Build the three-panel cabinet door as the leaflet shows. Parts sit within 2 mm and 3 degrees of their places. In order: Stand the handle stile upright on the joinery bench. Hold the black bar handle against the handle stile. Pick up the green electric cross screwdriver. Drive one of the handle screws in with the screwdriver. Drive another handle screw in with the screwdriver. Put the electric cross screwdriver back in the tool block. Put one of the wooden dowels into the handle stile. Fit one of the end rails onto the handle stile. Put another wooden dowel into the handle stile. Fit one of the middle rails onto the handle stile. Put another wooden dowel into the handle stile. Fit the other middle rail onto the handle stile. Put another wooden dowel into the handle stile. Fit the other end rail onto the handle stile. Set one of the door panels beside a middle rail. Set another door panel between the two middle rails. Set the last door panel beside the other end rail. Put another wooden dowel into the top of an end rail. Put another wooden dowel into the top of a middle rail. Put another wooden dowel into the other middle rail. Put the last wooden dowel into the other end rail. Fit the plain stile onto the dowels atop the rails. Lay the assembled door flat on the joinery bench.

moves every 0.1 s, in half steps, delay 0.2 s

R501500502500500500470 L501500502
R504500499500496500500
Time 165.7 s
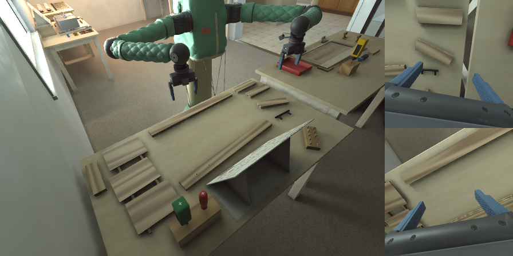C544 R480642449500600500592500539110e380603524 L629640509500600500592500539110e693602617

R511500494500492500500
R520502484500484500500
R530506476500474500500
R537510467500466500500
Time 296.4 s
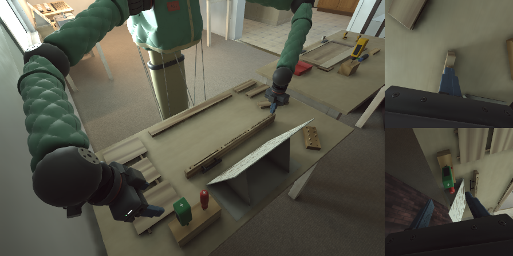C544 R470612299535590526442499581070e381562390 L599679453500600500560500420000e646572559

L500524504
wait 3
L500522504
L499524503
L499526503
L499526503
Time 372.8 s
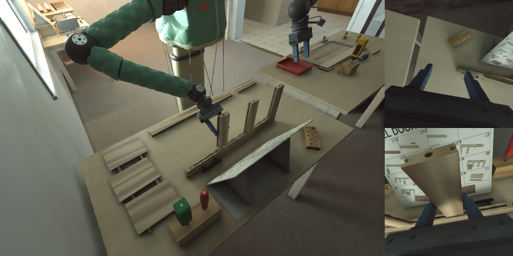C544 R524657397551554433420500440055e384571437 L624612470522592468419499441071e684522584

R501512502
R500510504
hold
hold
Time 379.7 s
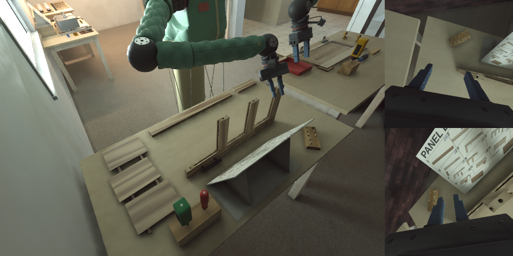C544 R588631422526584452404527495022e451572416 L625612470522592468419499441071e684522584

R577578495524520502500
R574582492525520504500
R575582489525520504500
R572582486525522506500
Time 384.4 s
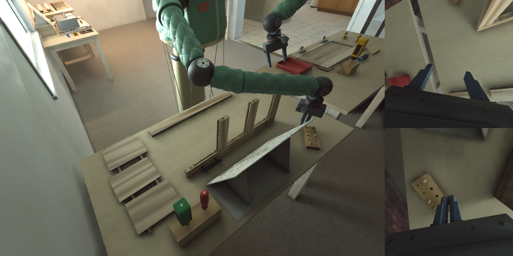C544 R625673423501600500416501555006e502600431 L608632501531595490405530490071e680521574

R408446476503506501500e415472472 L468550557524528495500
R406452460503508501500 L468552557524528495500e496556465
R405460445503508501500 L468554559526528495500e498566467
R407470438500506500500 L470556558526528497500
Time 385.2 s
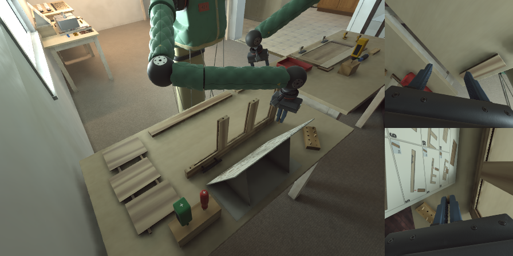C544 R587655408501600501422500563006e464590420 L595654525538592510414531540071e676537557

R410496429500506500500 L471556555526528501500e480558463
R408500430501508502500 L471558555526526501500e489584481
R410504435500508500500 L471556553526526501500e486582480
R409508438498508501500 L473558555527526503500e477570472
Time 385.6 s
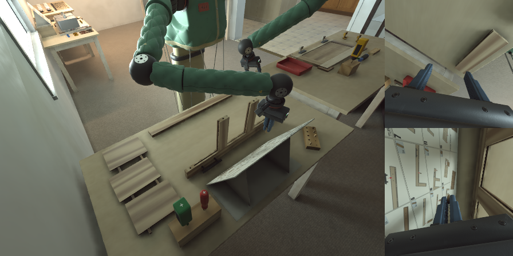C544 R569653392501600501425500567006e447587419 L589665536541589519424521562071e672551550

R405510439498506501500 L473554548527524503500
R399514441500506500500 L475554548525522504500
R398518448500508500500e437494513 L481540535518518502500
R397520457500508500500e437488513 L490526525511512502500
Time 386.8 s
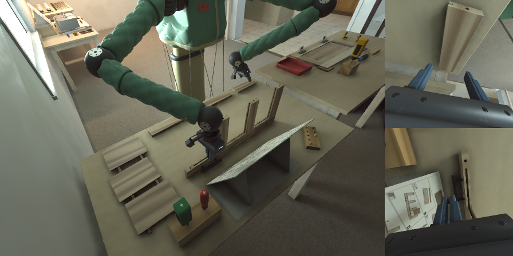C544 R506666368501600501437500577006e402583430 L581681550545584531442500582071e664571540

R429534509
R453536507501502502500
R477532502501502502500
R492522503
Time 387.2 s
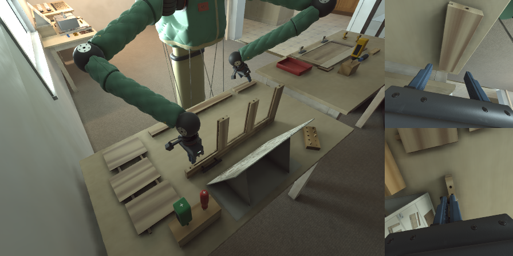C544 R488673370500600500439500579006e389580436 L581681550545584531442500582071e664571540

R501510504
R501502504
hold
hold
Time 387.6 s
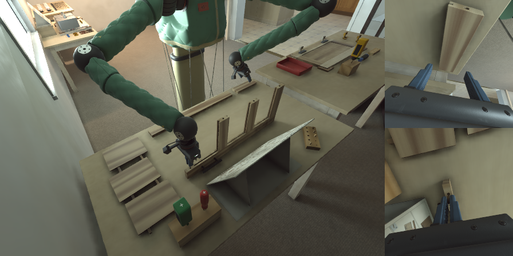C544 R486677370500600500440500580006e388581437 L581681550545584531442500582071e664571540

R501500502
hold
R503500503 L503502503
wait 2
L501502504
hold
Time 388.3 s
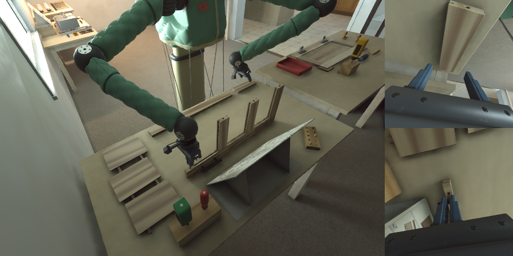C544 R486677370500600500440500580006e388581437 L582681550545584531442500582071e665571540

hold
R501502504
R501504502
R499508503
R498510501499500498500
R498514501
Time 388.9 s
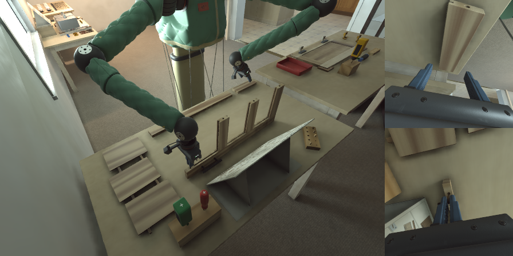C544 R486678370500600500440500580006e388581437 L582681550545584531442500582071e665571541

R498514501
R501514502
R501510502
R501508502
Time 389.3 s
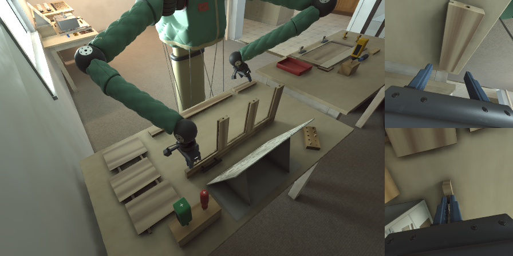C544 R486681369500600500440500580006e389582437 L582681550545584531442500582071e665571541

hold
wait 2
R501500502
hold
hold
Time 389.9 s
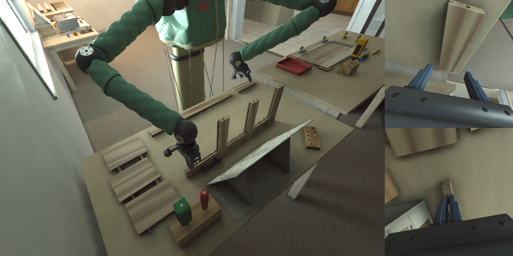C544 R486681369500600500440500580006e389583437 L582681550545584531442500582071e665571541

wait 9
R501500502500500500511
hold
hold
hold
hold
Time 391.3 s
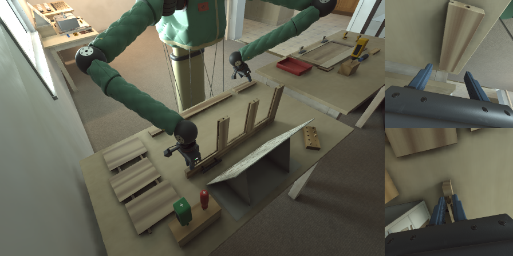C544 R486681369500600500440500580017e389583437 L582681550545584531442500582071e665571541

R501496504
R501494504
R501486502
R501480502
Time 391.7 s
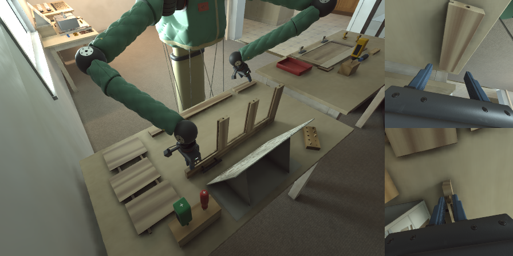C544 R486681369500600500440500580017e389583437 L582681550545584531442500582071e665571541

R501478502
R500484504
R500490504
hold
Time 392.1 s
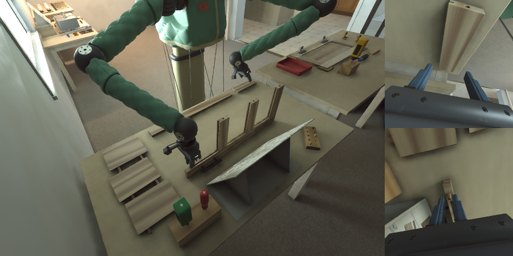C544 R486677369500600500440500580017e388582437 L582681550545584531442500582071e665571541

hold
hold
R501500502500500500483
hold
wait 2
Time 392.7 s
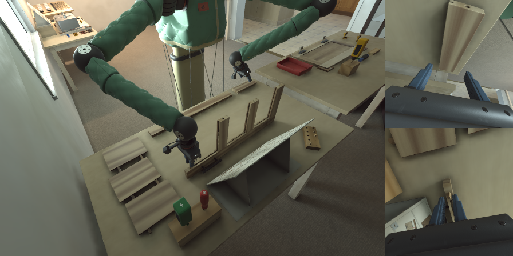C544 R486677369500600500440500580017e388581437 L582681550545584531442500582071e665571541

R501502504
R501506504
R501512502
R501518502
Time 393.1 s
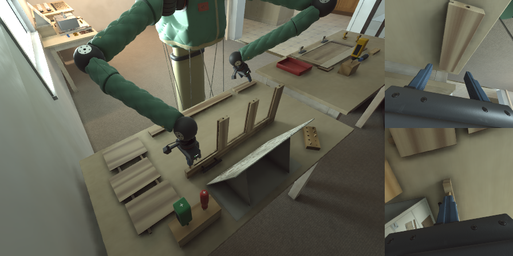C544 R486677369500600500440500580000e388581437 L582681550545584531442500582071e665571541

R499522503
R499530503
R499532503
R499532503
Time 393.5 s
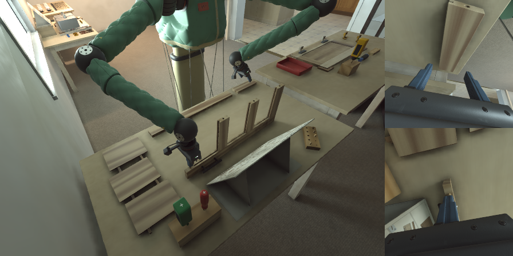C544 R487679369500600500440500580000e389582437 L582681550545584531442500582071e665571541

hold
R498528505
hold
hold
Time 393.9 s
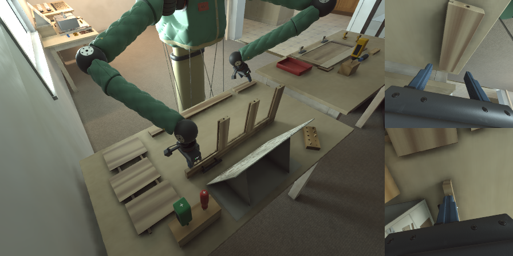C544 R487680369500600500440500580000e389583437 L582681550545584531442500582071e665571540

hold
R499518503 L501510502
R499508503 L501520502
R499488503 L501534502
R500466504 L501544502
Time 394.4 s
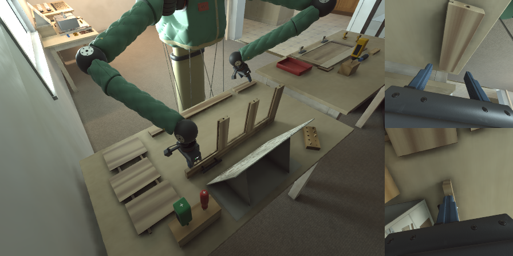C544 R487680369500600500440500580000e389583437 L582682550545584531442500582071e665571540

R500456504 L501550504500500500500
R500462504 L500552506
R501480504 L501542504
L501528502
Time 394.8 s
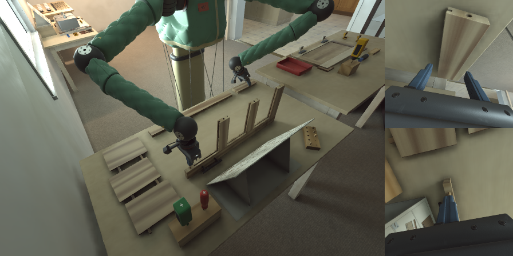C544 R486675369500600500440500580000e388581438 L582690550545584532442500582071e663577540

L500514500
hold
hold
hold
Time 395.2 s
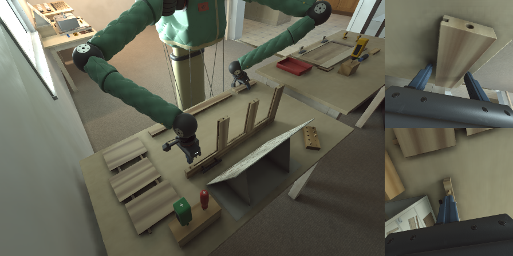C544 R486673369500600500440500580000e387581438 L582696550545584532442500582071e662581540

hold
hold
R499496513 L501502502500500500460
R497490527 L501502504500500500460
R494488547 L501502504500500500460
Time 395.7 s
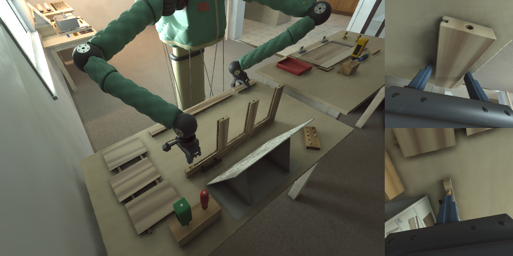C544 R486673369500600500440500580000e387581438 L582696550545584532442500582071e662581540

R494490564e473484514 L501500502500500500460
R492498576e473484514 L501492502500500500490
R493504573 L501482502500500500490
R494512558 L500466500500498500490
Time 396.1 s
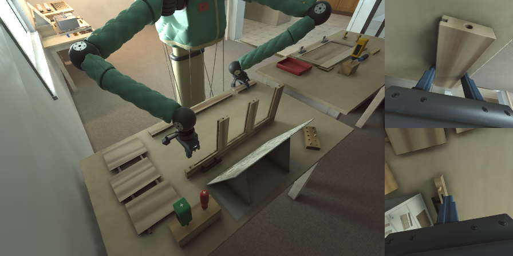C544 R485671378500600500440500580000e382578440 L582696550545584532442500582055e662581540

R497510537 L501450497498494501500
R498506518 L503442490499488503500
R501502508 L510442481497480503500
R501500504 L512448470497470503500
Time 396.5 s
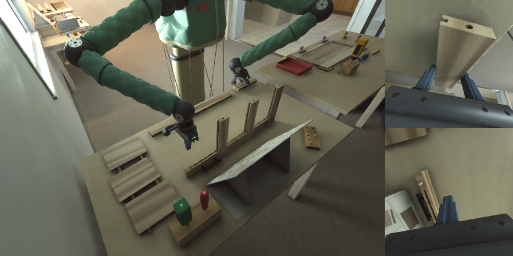C544 R484673389500600500440500580000e378577443 L582689550544584532441500581055e664576541

L516454462497466503500
L518460455499464503500
L521466452498464501500
L522472449498462501500
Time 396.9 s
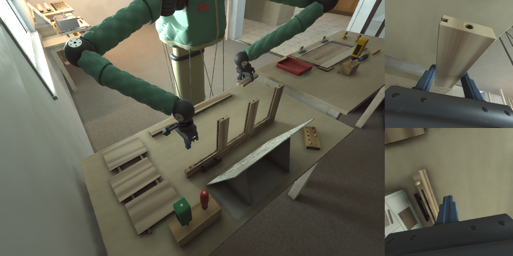C544 R484673390500600500440500580000e378577443 L585678544535586538427500568055e670567548

L523476447500462500500
L524480444502462499500
L523486442504464499500
L522492445504466499500
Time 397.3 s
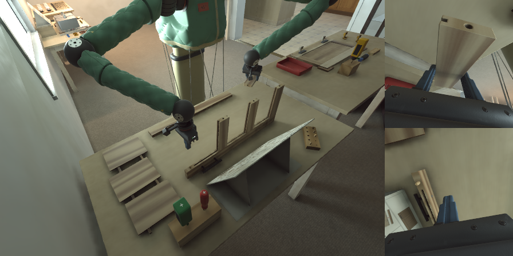C544 R484673390500600500440500580000e378577443 L589671533523586546411499546055e675563555

L521498452504470499500
L515502465502476499500
L511502477502484499500
L505502490
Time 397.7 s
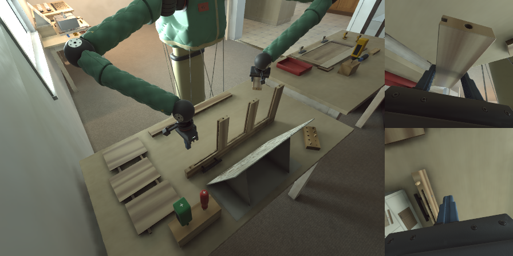C544 R484673390500600500440500580000e378577443 L593669521512584553403499523055e676562557

hold
L501502502499500498500
hold
hold
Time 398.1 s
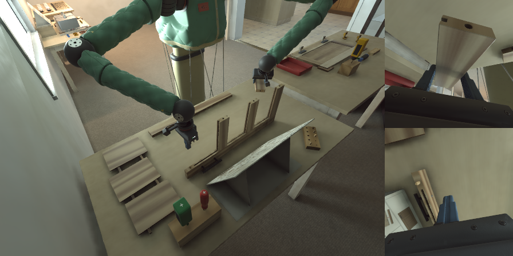C544 R484673390500600500440500580000e378577443 L595669518508584554401499516055e676563557

B500500499
B501498492
B502493480
B502488465
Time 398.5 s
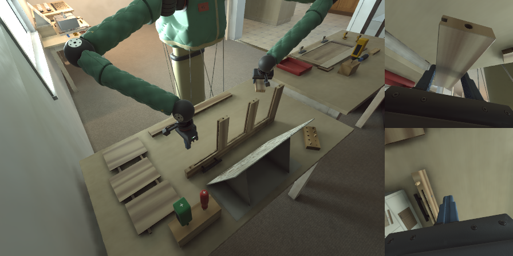C544 R484673390500600500440500580000e377577443 L595669517509584554401500516055e676563557

B503483450
B504480439
B504478431
B504476425
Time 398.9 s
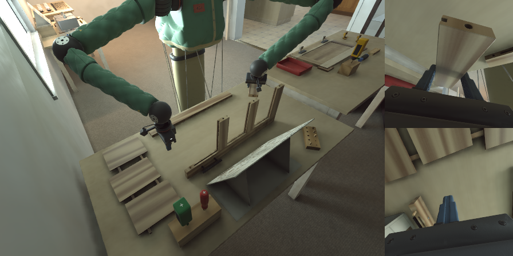C544 R456673389500600500450500586000e360577452 L581669503515584553404500527055e668563537

L500500504 B504475425
B504475425
B504477430
B504480437
